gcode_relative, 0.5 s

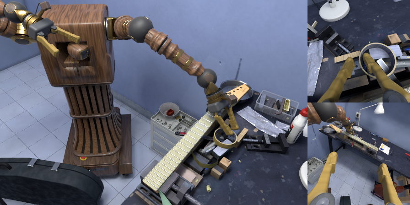R 387 54 325, 43 81 -41, 89 -45 6, 100. L 590 630 69, 57 41 -71, 64 -76 7, 23. Camera 1159 289 731, -74 7 -67, 8 100 1

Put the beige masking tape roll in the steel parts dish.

T2 G91 G1 X-0.2 Y-0.1 Z-0.6 A-0.1 B-0.3 C0.1 S0.0
